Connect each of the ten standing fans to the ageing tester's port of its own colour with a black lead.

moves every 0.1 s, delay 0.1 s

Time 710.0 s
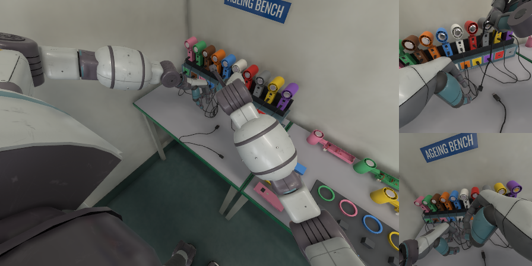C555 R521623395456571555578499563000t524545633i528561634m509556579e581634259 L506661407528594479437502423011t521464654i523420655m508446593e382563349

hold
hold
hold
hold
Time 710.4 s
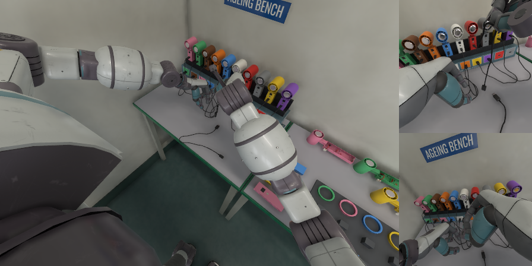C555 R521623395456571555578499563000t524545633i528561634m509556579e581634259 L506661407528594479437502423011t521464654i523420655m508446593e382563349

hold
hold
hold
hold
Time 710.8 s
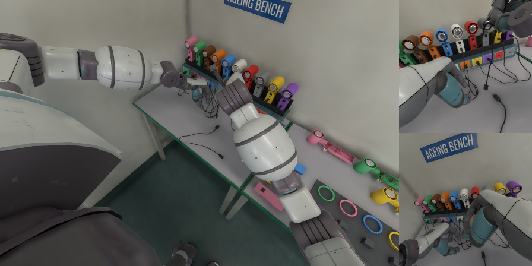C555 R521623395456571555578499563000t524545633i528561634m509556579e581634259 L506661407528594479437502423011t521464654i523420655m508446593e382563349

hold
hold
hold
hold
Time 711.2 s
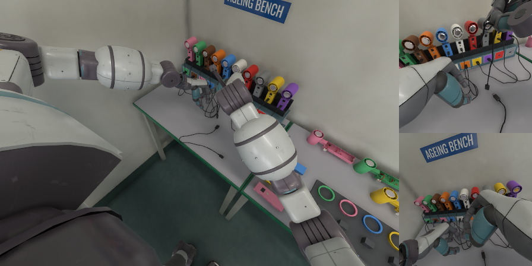C555 R521623395456571555578499563000t524545633i528561634m509556579e581634259 L506661407528594479437502423011t521464654i523420655m508446593e382563349

hold
hold
hold
hold
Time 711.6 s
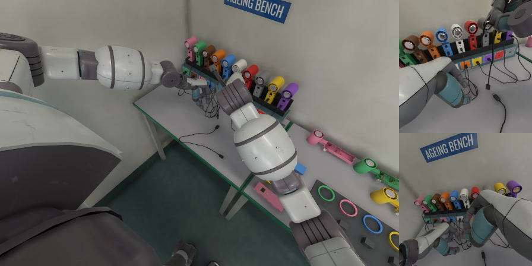C555 R521623395456571555578499563000t524545633i528561634m509556579e581634259 L506661407528594479437502423011t521464654i523420655m508446593e382563349

hold
L505500500500504500500
L510500499500509501500
L516500499500514501500
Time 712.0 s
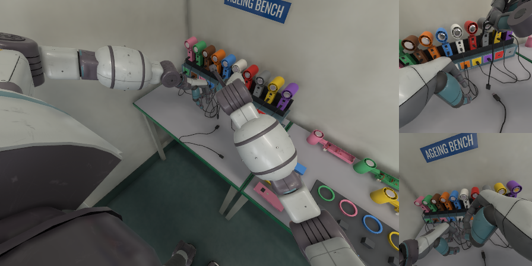C555 R521623395456571555578499563000t524545633i528561634m509556579e581634259 L507661407527594478434502425011t521464654i523420655m508446593e384564350

L519501498500518501500
L524502496500522501500
L526504493499523501500
L527507488499521501500
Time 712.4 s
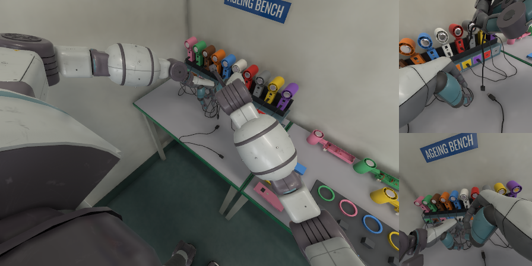C555 R521623395456571555578499563000t524545633i528561634m509556579e581634259 L515662405519594472416500445011t521464654i523420655m508446593e393569355

L523512483500517501500e524513509
L516516481500510500500e515509505
L508517482
L502514487
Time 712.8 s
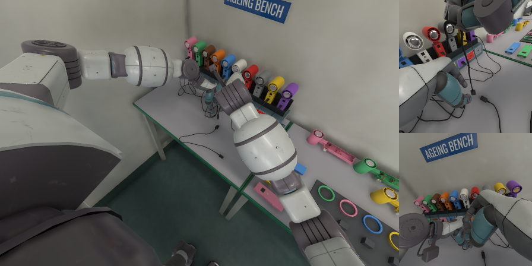C556 R520623394456571555578499563000t524545633i528561634m509556579e581634259 L523667399512594468407499463011t521464654i523420655m508446593e400573357

L500511491
L497506496
L494502498
L492500499
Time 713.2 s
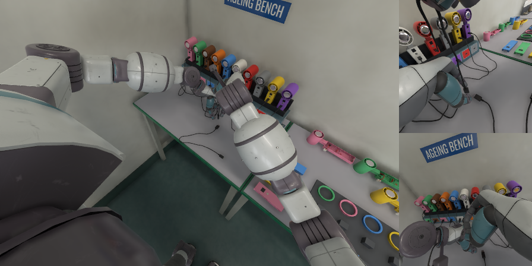C555 R521623394456571555578499563000t524545633i528561634m509556579e581634259 L523670395513594468407500463011t521464654i523420655m508446593e399574356

L492500499
L495500499
hold
hold
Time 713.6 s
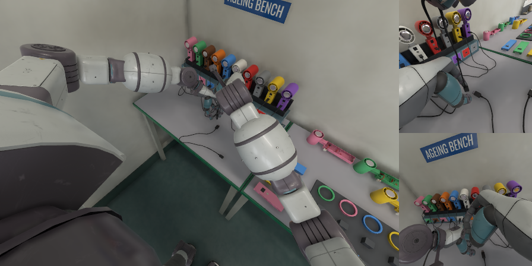C555 R521623395456571555578499563000t524545633i528561634m509556579e581634259 L520670395513594468407500462011t521464654i523420655m508446593e398574356

hold
hold
L501499500500499501500t500497500i500503500
L503499501t501494500i501506500
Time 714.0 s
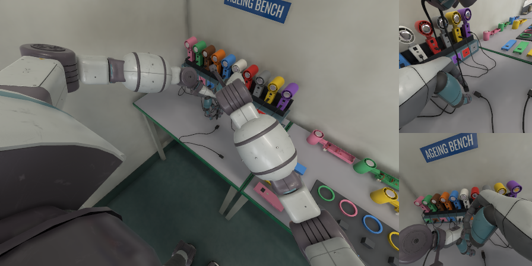C555 R521623394456571555578499563000t524545633i528561634m509556579e581634259 L520670395513594468407500462011t521464654i523420655m508446593e398574356

L505498501499499501500t501494500i501506500
L504499501499499501500t500494500i501506500
L504499501499499502500t500495500i501506500
L503499501t500495500i501506500
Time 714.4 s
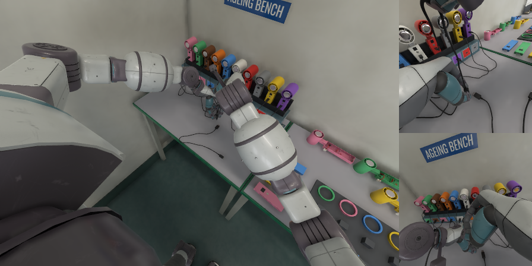C555 R521623394456571555578499563000t524545633i528561634m509556579e581634259 L522670395512594467408498461000t522457654i524427655m508446593e399574357

Lt500494500i501506500
Lt500494498i500506498m500500499
L500500500t501488495i502512495m501500496
Lt502483493i503517493
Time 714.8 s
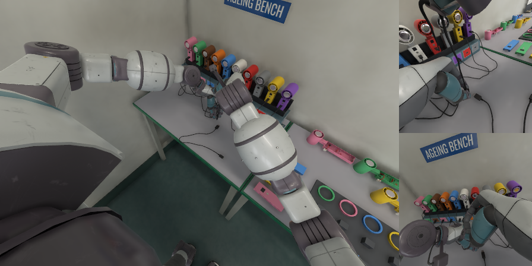C555 R521623395456571555578499563000t524545633i528561634m509556579e581634259 L523670395511594467408496461000t521455654i524430656m508446592e400573357

Li503516494m500500496
Li502516494m500500496
R500500500i502492495 Lm500500496
R501501501501503498500t501502499i500502499m500500502 Lm500500496
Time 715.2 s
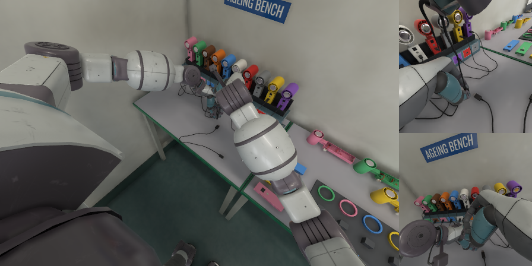C555 R521623395456571555578499563000t524545633i528561634m509556579e581634259 L523670396511594467408496461000t522454653i524431655m509446586e400573357

R502502502503505496500t500488503i497520503m500499505
R501503502504506495500t500478504i496529504m500499511 L500500500m500500496
R502503502504506495500t500481502i496528503m500500507
R502502502504506495500t500488501m500500508
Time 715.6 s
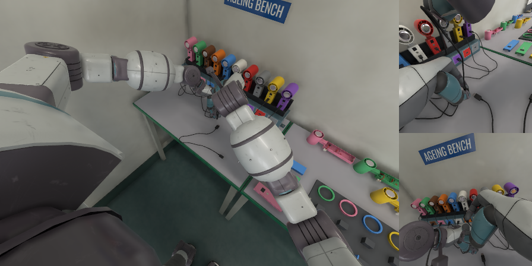C555 R522624395463570561581493558019t524529637i525584638m509554587e578635259 L523670396511594467408496461000t521454653i524431655m509446581e400574357

R502502502504506495500t500495500 Lm500499498
R502502502504507495500
R502503502504507495500
R501503503504507495500e494501501
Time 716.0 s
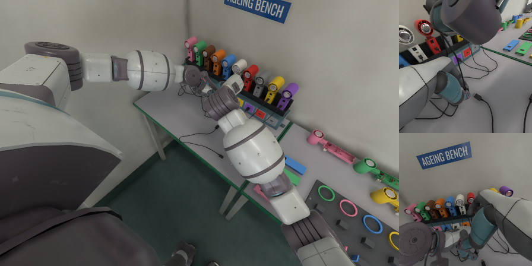C555 R523625397474569567585484549032t524522637i524595638m509554592e575637259 L523670396511594467408496461000t521454653i524431655m509445579e400573357

R502502501504506496500
R503496495503504497500
R505491487
R509482478
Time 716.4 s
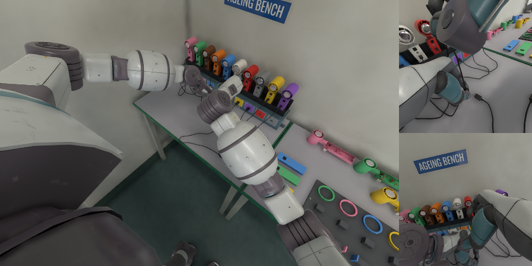C556 R524624396482567572588478543032t524522636i524595638m509554593e574637258 L523670396511594466408496461000t521454653i524431655m509445579e400574357

R514480471500499500500e518502486 L501498499
R527489467499496501500e532502475 L503496495504505502500
R541500468498493502500e545500463 L507492491508511505500
R551512471497490502500e555496454 L512487486513517508500
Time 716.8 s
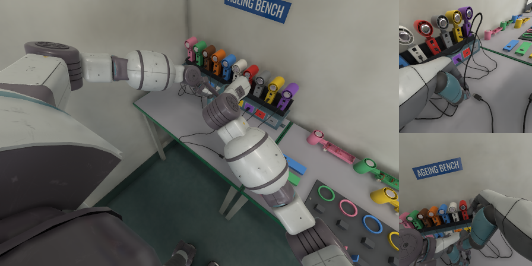C556 R532619384479567571586478545032t524522636i524595638m509554593e587638248 L523669394508595469407496465000t521454653i524431655m509445579e402572358

R554520474496487503500e559490450 L515484482517521510500
R555527477496486503500e561485448 L516483477520525511500
R554527479496485503500e560478449 L516481476522528512500
R553526480496485504500e558471451 L516480476522530513500
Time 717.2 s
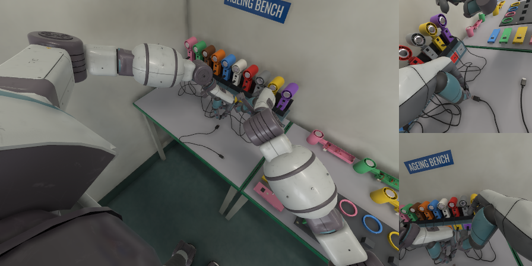C555 R552627374466570563578484561032t524522636i524595638m509554593e610633228 L528663388489599494401488493000t521454653i524431655m509445579e407566362

R551524482496486504500e552468457 L516482477521528513500
R535516488497491503500 L510490485514518509500
R515508495 L504497493
hold
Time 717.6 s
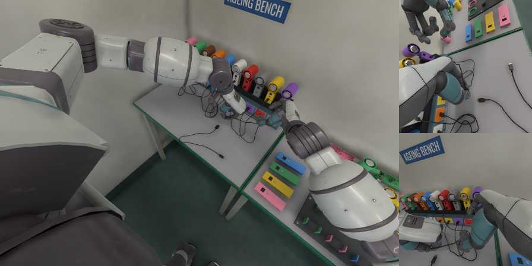C555 R568635368454571554568489572032t524522636i524595638m509554593e623625217 L532657382478595523405473519000t521454653i524431655m509445579e413563366

hold
hold
hold
R502500499 L502499499
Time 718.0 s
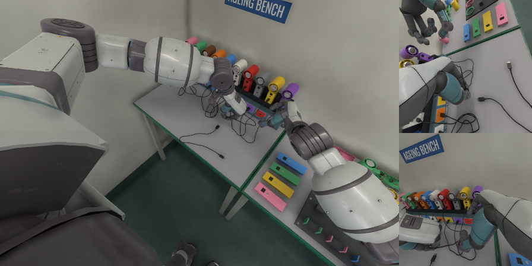C556 R569635368454571553568490573032t524522636i524595638m509554593e624624216 L533657382477594524406473519000t521454653i524431655m509445579e414563366

R502500499 L502500499
hold
hold
hold
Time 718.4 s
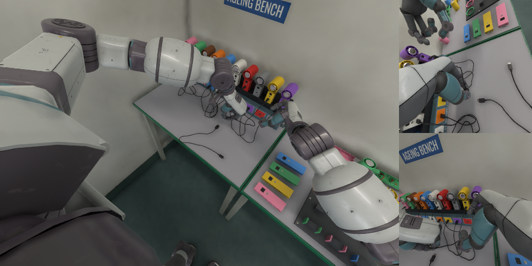C555 R569635367453571553568490573032t524522636i524595638m509554593e624624216 L533657381477594524406473519000t521454653i524431655m509445579e414564366

hold
R520511493499494501500 L506493490509512505500
R541522486497488502500t500502497i500498497 L512487480518523510500
R555528481496485503500t500505497i501495497e546450471 L517484474523530513500e533488511
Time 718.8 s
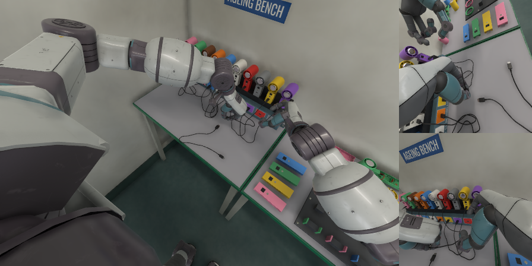C556 R574638366451571550564491576032t524522636i524595638m509554593e631618211 L535655379477592533409467526000t521454653i524431655m509445579e419562367

R554527481496485504500i501495498e543447479 L517486474523530514500e536487511
R547523484497488504500t500503499i500496499e535451486 L516486477523530514500
R536519488497490503500i500496500 L513488478523529513500
R525512492498493502500t500501500 L512488480523529513500
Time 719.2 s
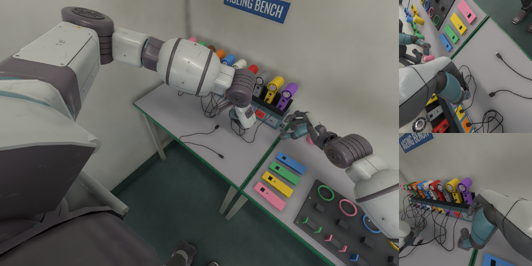C555 R591649359439571536549498587025t524527633i525589635m509554593e644600206 L541649372483571569433441545000t521454653i524431655m509445579e432558372

R518507495499495501500i500499500 L513489480523529513500
R509505496t500503499i500497499m500500499 L515491482523529513500
R504501499t500501500i500499500m500500501 L516493484523529514500e538490504
R500500500t500501500i500499500m500500501 L517497488523529514500e538490503
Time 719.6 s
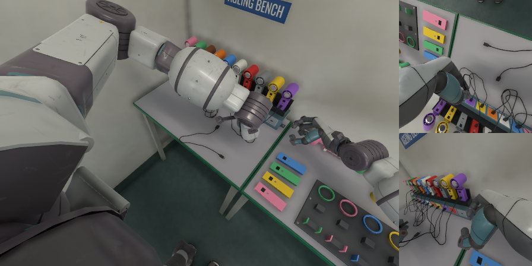C555 R598652357436570532544499590021t524529633i525585635m509554592e647595206 L548643365507543590465417543000t521454653i524431655m509445579e446555374

Ri500501500 L519503494522528513500e536492502
Ri500501500 L522519508516521509500e530502500
R500500500 L525533523510513506500
L525543532505506503500
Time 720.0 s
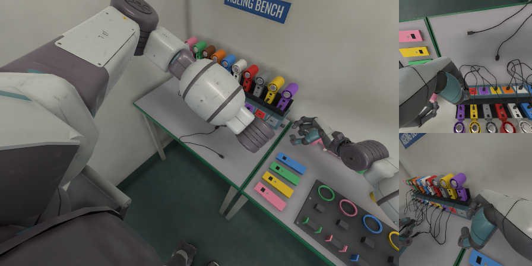C555 R598652357437571531544499590020t524529633i525586635m509554593e648595206 L557646366533522592491404526000t521454653i524431655m509445579e459555374

L524546536
L522546537
L521542537e515518494
L519534534e515513495
